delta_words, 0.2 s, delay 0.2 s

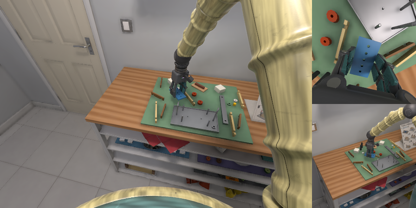R 132 545 665, 0 100 1, -90 1 -44, 54. Base. Camera 641, 0 70 72, 100 0 0

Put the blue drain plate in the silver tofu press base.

R right 55 up 8 near 94 tipnear 1 ccw 32 close 10 B500500500
